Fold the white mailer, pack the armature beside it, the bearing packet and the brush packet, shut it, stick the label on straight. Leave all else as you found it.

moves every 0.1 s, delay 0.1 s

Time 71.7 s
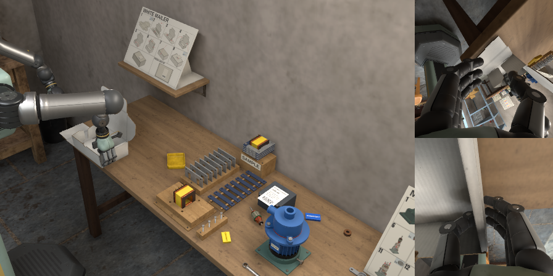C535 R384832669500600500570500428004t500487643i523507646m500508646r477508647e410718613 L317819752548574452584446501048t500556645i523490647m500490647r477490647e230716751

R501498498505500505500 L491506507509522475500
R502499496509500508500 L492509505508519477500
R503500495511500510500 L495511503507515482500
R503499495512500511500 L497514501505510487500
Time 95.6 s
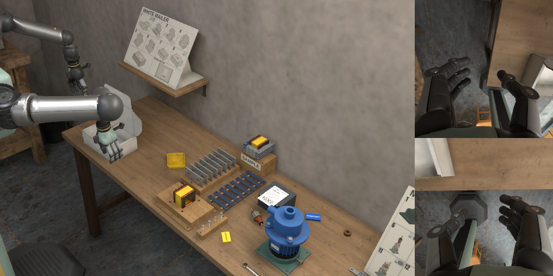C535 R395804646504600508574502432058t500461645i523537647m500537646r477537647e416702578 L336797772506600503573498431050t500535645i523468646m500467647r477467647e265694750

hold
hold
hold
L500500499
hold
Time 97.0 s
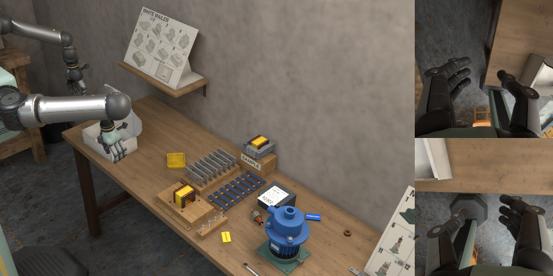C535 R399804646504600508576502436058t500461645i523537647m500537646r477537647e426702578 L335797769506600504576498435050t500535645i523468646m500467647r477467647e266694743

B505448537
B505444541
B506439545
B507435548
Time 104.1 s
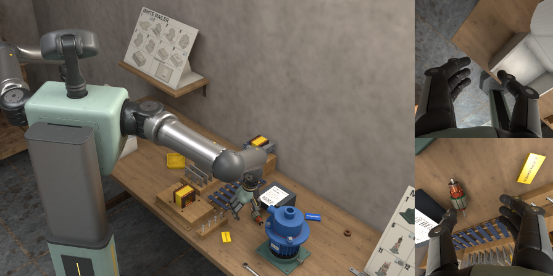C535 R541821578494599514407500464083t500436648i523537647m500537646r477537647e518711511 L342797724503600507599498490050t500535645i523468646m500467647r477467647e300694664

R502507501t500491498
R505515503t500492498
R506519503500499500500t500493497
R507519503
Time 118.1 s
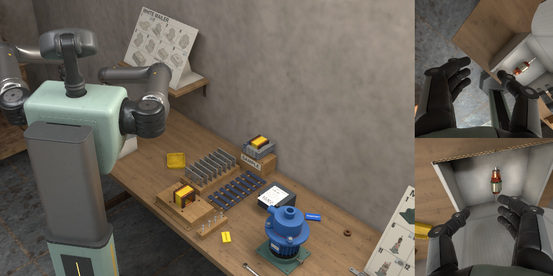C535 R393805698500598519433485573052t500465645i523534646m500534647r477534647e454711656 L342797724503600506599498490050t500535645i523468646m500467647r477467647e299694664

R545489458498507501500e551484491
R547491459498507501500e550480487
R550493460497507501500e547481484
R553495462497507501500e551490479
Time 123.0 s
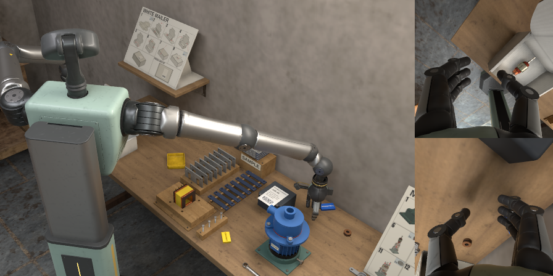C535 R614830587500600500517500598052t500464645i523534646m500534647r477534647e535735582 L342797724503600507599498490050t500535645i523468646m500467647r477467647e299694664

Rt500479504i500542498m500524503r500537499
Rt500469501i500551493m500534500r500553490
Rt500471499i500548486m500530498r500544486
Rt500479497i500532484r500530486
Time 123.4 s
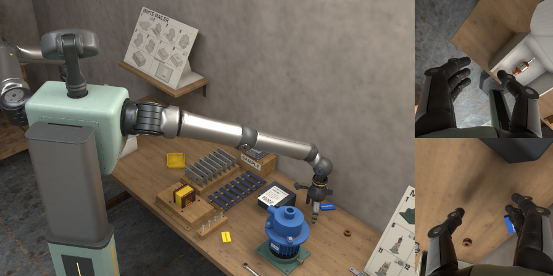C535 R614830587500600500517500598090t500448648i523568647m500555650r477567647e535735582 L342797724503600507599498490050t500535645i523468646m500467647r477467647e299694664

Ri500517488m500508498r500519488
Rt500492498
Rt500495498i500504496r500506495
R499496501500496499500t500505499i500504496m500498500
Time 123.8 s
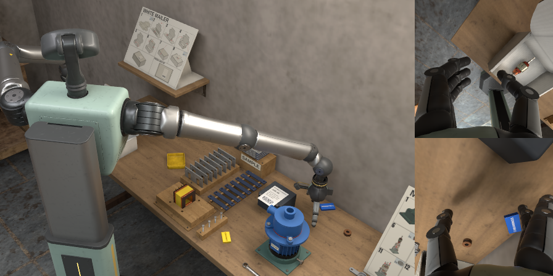C535 R614830587500600500517500598126t500428646i523598633m500573647r477601631e535735582 L342797724503600507599498490050t500535645i523468646m500467647r477467647e299694664

R500490506499487497500t500510500m500494500
R501484511497478495500t500511500m500491500
R501480514496472494500t500509499m500490499
R501477514495467493500t500508499m500490499
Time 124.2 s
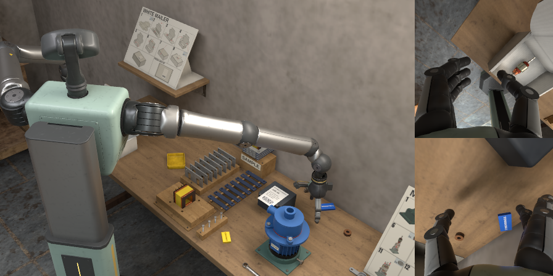C535 R615826590505600499499502600116t500434646i523598633m500567647r477598633e536730583 L342797724503600507599498490050t500535645i523468646m500467647r477467647e299694664

R501475515494465492500t500506499m500490499
R503475514493465492500t500505500m500490500
R504476512492465493500t500505500m500489500
R504479510492465494500t500506500m500488500
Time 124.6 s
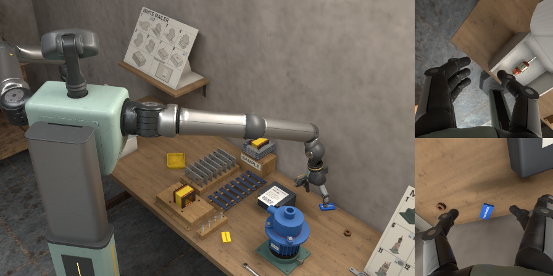C535 R617816597518598496450513586096t500442645i523598633m500555646r477598633e539716573 L342797724503600507599498490050t500535645i523468646m500467647r477467647e299694664

R504483507491464495500t500508500m500488500
R504487502491464497500t500508500m500488500
R503491497492465498500t500508500m500489500
R503494493491464499500t500508500m500495500
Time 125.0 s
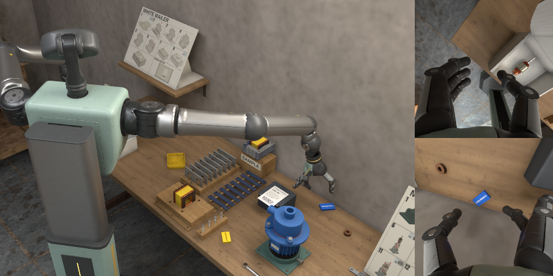C535 R619808600528596496415527546075t500449645i523598633m500541647r477598633e540712566 L342797724503600506599498490050t500535645i523468646m500467647r477467647e299694664

R503495493491464499500t500509500m500496500
R502496493490464499500t500509500
R502497492490465498500t500509500
R503499494490465498500t500502499m500495499
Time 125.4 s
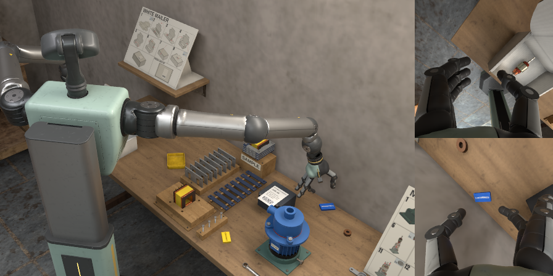C535 R621807598532595499406532491060t500457645i523598633m500535647r477598633e539711561 L342797724503600507599498490050t500535645i523468646m500467647r477467647e299694664

R503503496489465498500t500510498i500502498m500481496r500502498
R504510498489465498500t500502500i500505496m500500501r500505496
R505517501488465498500t500503500i500504496m500504501r500504496
R506522503488466497500i500504496r500504496
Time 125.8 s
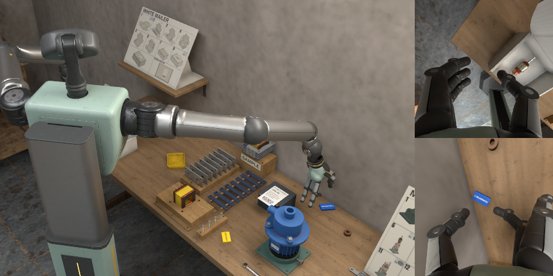C535 R623808596535594501422530445045t500463644i523597634m500526645r477597634e539711559 L342797724503600507599498490050t500535645i523468646m500467647r477467647e299694664

R507525505487465497500i500504496m500505500r500504496
R507525504487466497500i500502498r500504496
R506525504487468497500r500504496
R505523503488470496500e499514523
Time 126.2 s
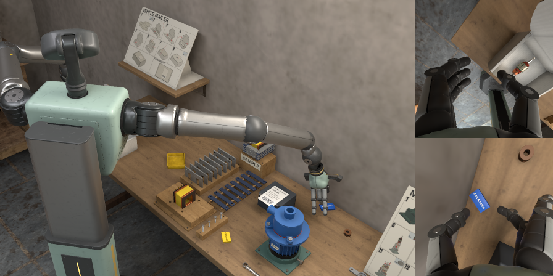C535 R627820598538592502468515406052t500464645i523598633m500534647r477598633e539716567 L342797724503600506599498490050t500535645i523468646m500467647r477467647e299694664

R504518504490475497500i500502498e498513521
R503512503493482498500
hold
R499500499499498499500r500504496
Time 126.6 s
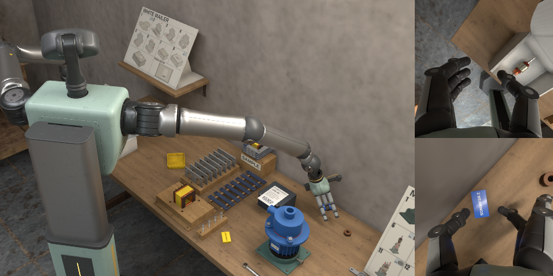C535 R629830600541591503506501400052t500464645i523596635m500534647r477598633e539722575 L342797724503600506599498490050t500535645i523468646m500467647r477467647e299694664

hold
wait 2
Rr500504496
hold
R498497500
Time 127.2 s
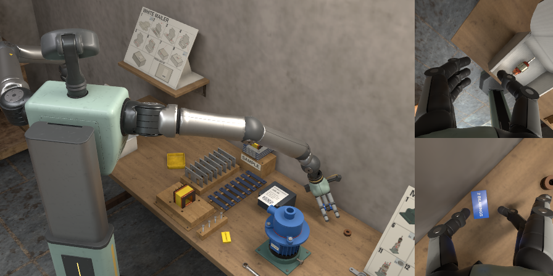C535 R629830600541591503508500400052t500464645i523596635m500534646r477597634e538722575 L342797724503600507599498490050t500535645i523468646m500467647r477467647e299694664

R497497500
hold
Rr500504497
hold
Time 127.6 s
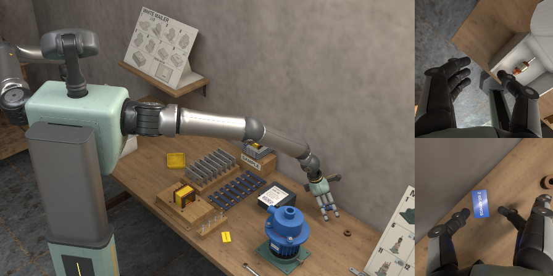C535 R629830600541591503508500400052t500464645i523596635m500534647r477597634e539722575 L342797724503600507599498490050t500535645i523468646m500467647r477467647e299694664

hold
R501502502501499497500r500504496
R506508506501497492500
R505513507501496492500r500504497
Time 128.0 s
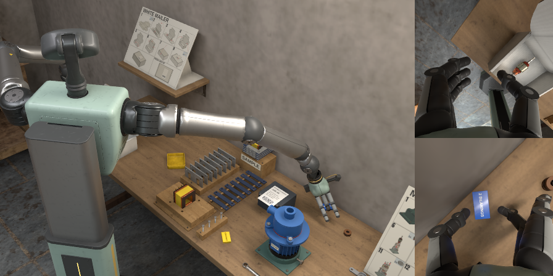C535 R630831601544590504509500400052t500464645i523596635m500534646r477600632e539722575 L342797724503600507599498490050t500535645i523468646m500467647r477467647e299694664

R502515504
R500511500500499498500
Rr500501499
R498504499
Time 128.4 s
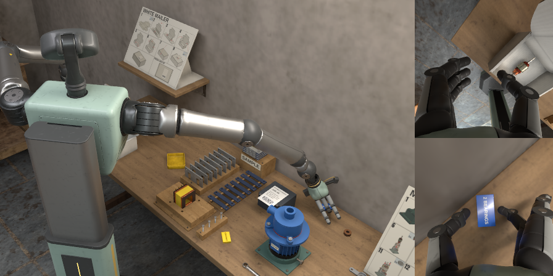C535 R631835603550586507512501401052t500464644i523596635m500534646r477603629e537727577 L342797724503600507599498490050t500535645i523468646m500467647r477467647e299694664

Rt500500501
Ri500507494
R499503499t500503500m500496500
R499501499t500507500m500493500
Rt500510500m500490500
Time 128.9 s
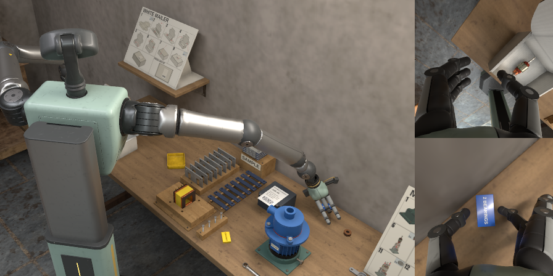C535 R631835603550586507512501401052t500464645i523599633m500534646r477602629e537727577 L342797724503600507599498490050t500535645i523468646m500467647r477467647e299694664

R499500499t500512500m500488500
Rt500512500m500489500
Rt500511500m500495500
Rt500502500m500499500
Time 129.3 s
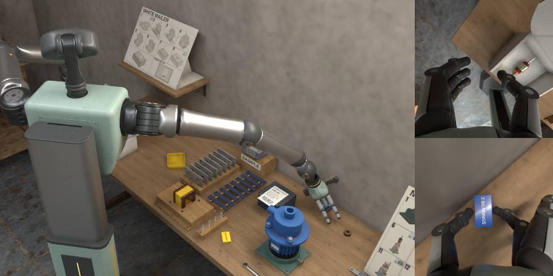C535 R631835604550586507512501401033t500472645i523601631m500522647r477602629e537727577 L342797724503600506599498490050t500535645i523468646m500467647r477467647e299694664

Rt500511497i500500499m500483494r500497502
R498499497t500521492i500497502m500467484r500494505
R498496497t500529487i500494505m500458476r500494505
R498490498i500494504m500461477r500494505
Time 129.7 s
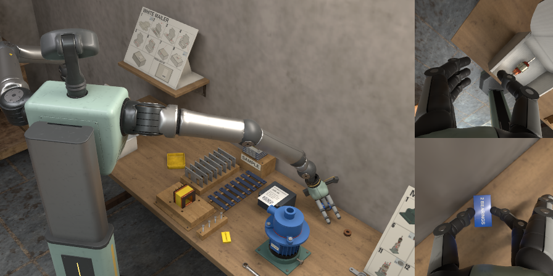C535 R631835603550587507512500401027t500474645i523597634m500519646r477599632e538726577 L342797724503600506599498490050t500535645i523468646m500467647r477467647e299694664

R498483499t500523491i500495504m500470485r500494505
R499481500t500512496i500496503m500492498r500493505
R499479499t500493504i500513489m500520510r500508493
R498485499t500493504i500513490m500519509r500509493
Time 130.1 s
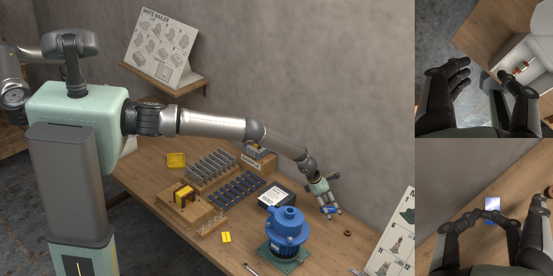C535 R631828603550587506512500401000t500487641i523590639m500500638r477592638e539721573 L343797724503600507599498490050t500535645i523468646m500467647r477467647e299694664

Rr500510492
Ri500506494
Ri500502498
R499498496500501501500t500495500m500505500
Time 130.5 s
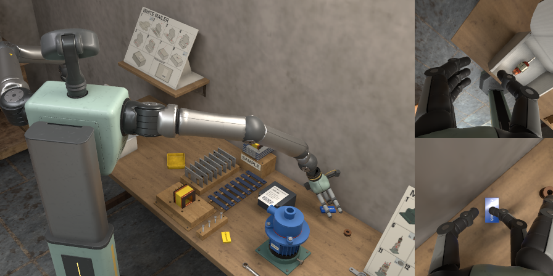C535 R631826603550587506512500401019t500481645i523602630m500517646r477602630e539719571 L342797724503600507599498490050t500535645i523468646m500467647r477467647e299694664

R498497492500502502500t500492500m500508500
R498496490500503502500t500490500m500511500
R498497490500503502500t500488500m500512500
R499498493500502501500t500489500m500510500
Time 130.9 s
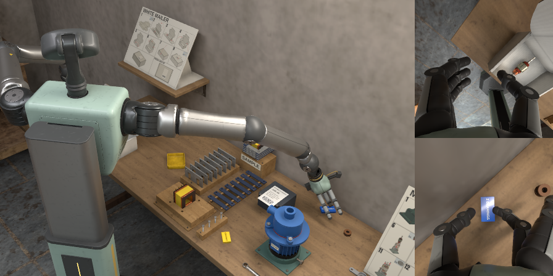C535 R631825600548588504509500400035t500473645i523602629m500526646r477602629e539718570 L342797724503600507599498490050t500535645i523468646m500467647r477467647e299694664

hold
Rt500496500
hold
R498502499
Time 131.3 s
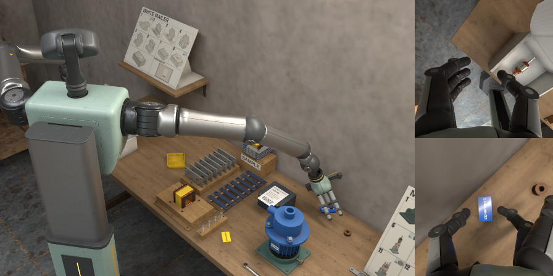C535 R631826599547588504508500400051t500465645i523602629m500533646r477602629e539719570 L342797724503600507599498490050t500535645i523468646m500467647r477467647e299694664

R498507499
R499510499
R499512500
R499513500
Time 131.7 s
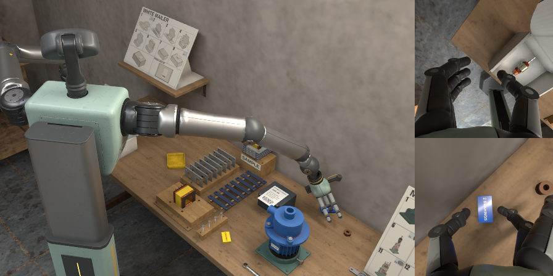C535 R631829599547588504508500400051t500465645i523602629m500534646r477602629e539721572 L342797724503600507599498490050t500535645i523468646m500467647r477467647e299694664

R499512500
R499510499
R499508498
R498504499
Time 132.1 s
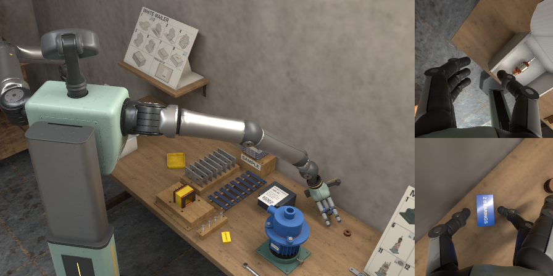C535 R631835599547588504508500400051t500465645i523602629m500534646r477602629e538726576 L342797724503600506599498490050t500535645i523468646m500467647r477467647e299694664

hold
hold
R499501499m500499500
R499500499t500504500m500496500
Rt500507500m500492500
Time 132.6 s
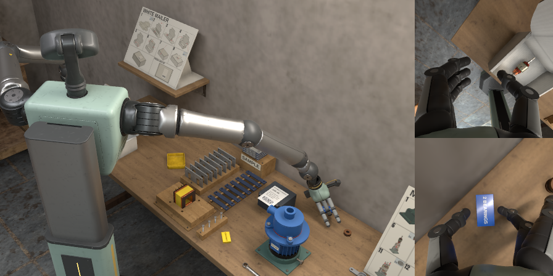C535 R631835599547588504508501400051t500465645i523602629m500533646r477602629e538727576 L342797724503600507599498490050t500535645i523468646m500467647r477467647e299694664

R499499499t500511500m500490500
Rt500512500m500488500
Rt500512500m500494500
R498500498t500505500m500495500
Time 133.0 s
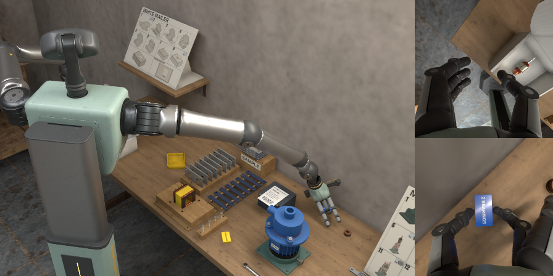C535 R631835599547588504508501400032t500473645i523602629m500523647r477602629e538727577 L342797724503600506599498490050t500535645i523468646m500467647r477467647e299694664

Rt500501500m500497499
Rt500504498i500497503m500490497r500498502
R498500498t500508497i500494505m500485495r500494505
R493500498499500502500t500509497m500485495
R488500497499500505500t500510497i500494505r500494505
